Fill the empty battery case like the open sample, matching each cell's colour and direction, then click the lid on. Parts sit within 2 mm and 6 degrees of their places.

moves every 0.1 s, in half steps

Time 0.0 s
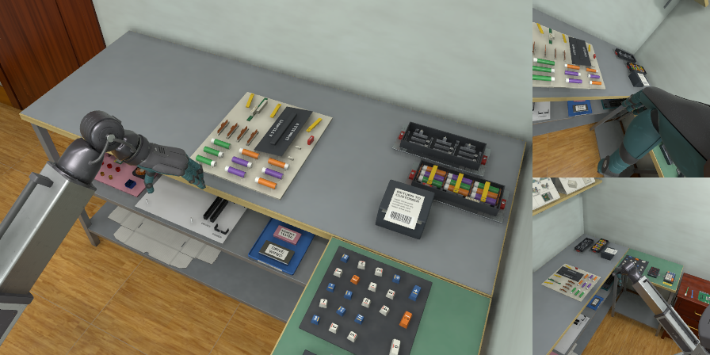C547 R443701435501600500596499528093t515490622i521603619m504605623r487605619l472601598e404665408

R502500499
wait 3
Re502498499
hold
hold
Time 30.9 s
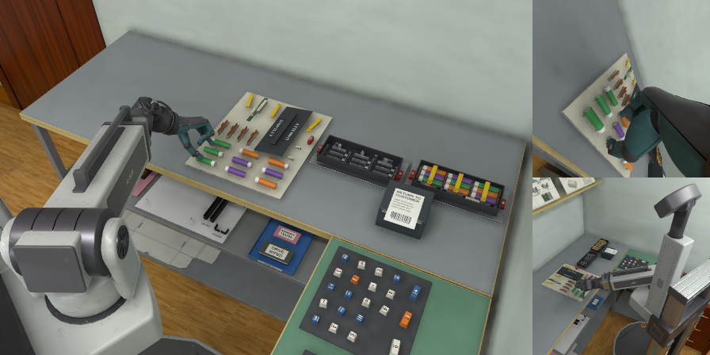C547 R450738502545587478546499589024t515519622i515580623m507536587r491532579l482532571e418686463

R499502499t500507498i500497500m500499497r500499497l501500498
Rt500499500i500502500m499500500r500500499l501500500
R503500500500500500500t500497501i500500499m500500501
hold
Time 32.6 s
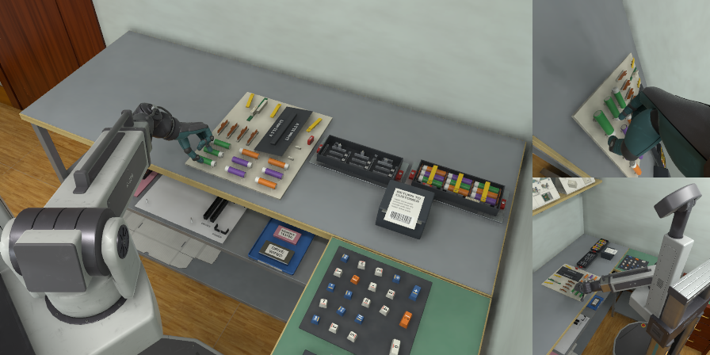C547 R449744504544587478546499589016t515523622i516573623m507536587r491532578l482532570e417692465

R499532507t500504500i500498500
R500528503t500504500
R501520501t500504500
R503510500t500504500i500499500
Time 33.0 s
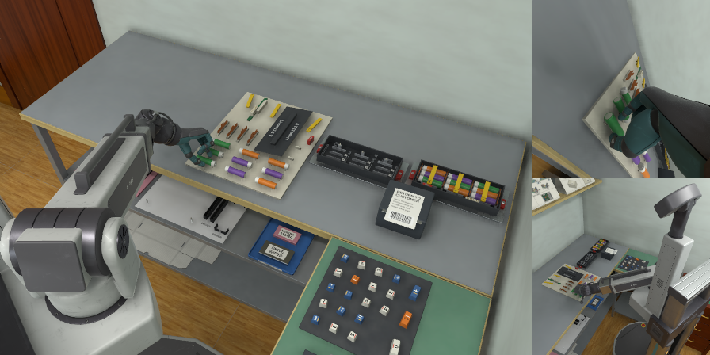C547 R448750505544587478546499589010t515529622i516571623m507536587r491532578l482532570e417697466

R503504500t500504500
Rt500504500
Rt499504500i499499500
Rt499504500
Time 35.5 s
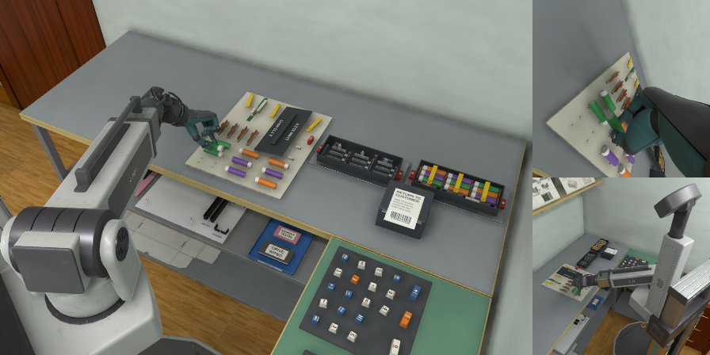C547 R457737509541587472546508589000t515535622i516562622m507532574r492528568l484530559e425684472

R618480540474500511500t501512496i501487497m500500497r500500496l500501499
R627492532474500511500
R630500521475500510500
R631500511476500508500i502488497m500501498r500500497l501500500
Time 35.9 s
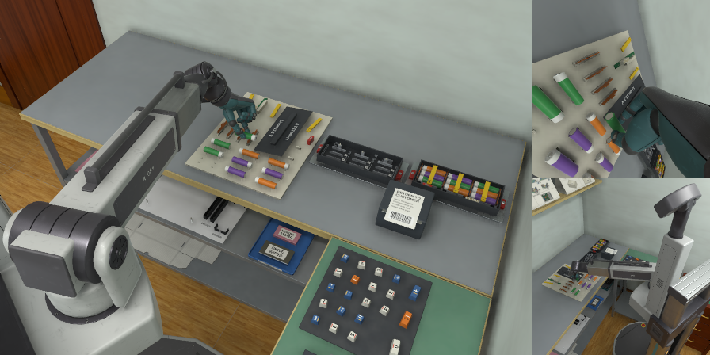C547 R482734515533583455544528585000t515534622i516561622m507532571r492528566l483531557e450680489

R630502502476500508500
R630500497478500507500
R630500491480502507500
R628502484480500507500
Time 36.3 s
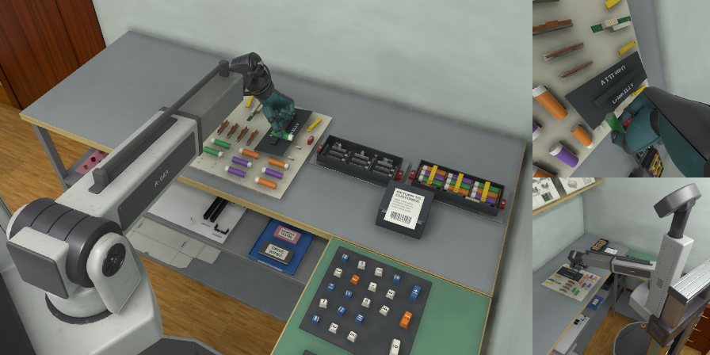C547 R509734514528576442543544579000t515534622i516561622m507533570r492528565l483530556e477679498

R628506479479500505500
R621512475480500504500
R608516474483500504500
R588518475486500503500
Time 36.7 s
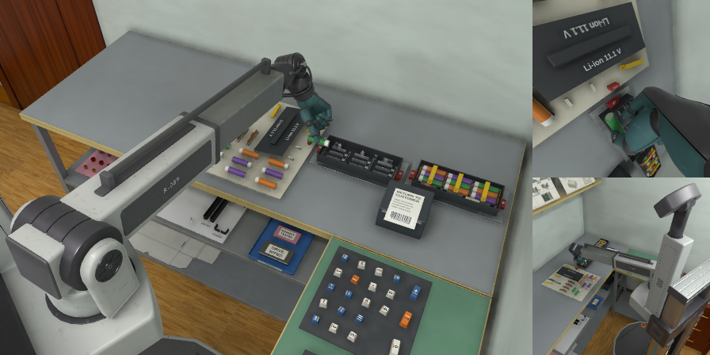C547 R535736509525568431541557571000t515534622i516561622m507533570r492528565l483530556e501682502

R563516482490500502500t503513495
R542512487494500500500
R521506492
R510502495
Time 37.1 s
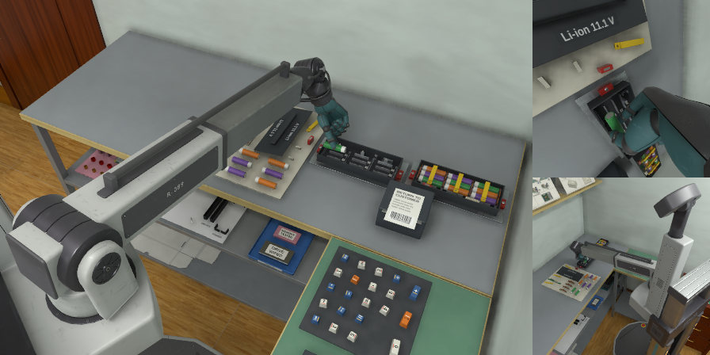C547 R544739506524565428540561568000t516534622i516561622m507533570r492528565l483530556e510685502

hold
hold
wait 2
R500498500
R499498499
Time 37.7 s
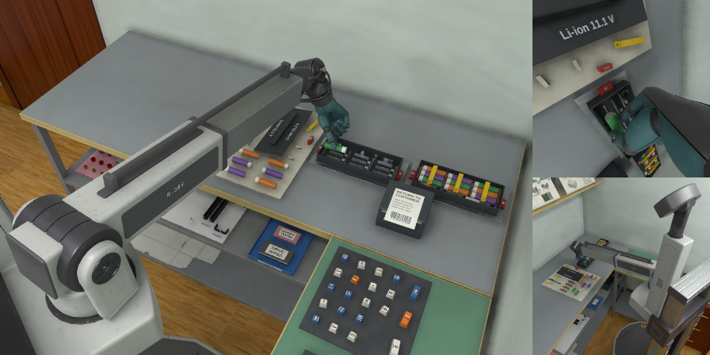C547 R545739506524565428541561568000t516534622i516561622m507533570r492528565l483530556e511685502

hold
hold
hold
R501510499
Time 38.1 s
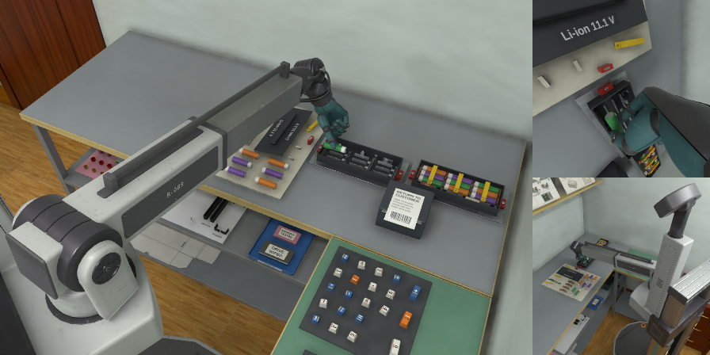C547 R544739506524565428541561568000t516534622i516561622m507533570r492528565l483530556e510685502

R501522499
R500534497500498500500
R500538497501498499500
R501532499501498499500
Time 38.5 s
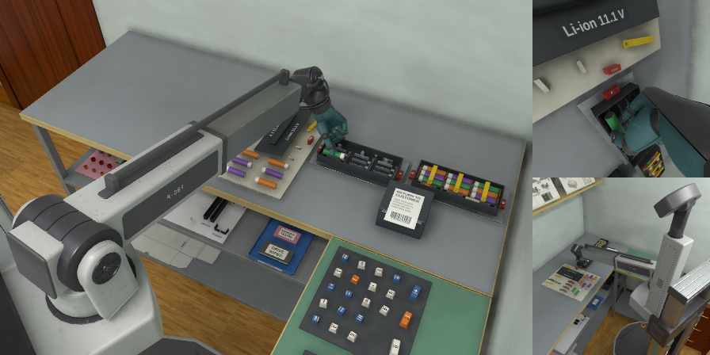C547 R544746505525565428540560569000t516534622i516561622m507533570r492528565l483530556e510690502

R501522499
R500512500
R499506499500500500500
R499504499
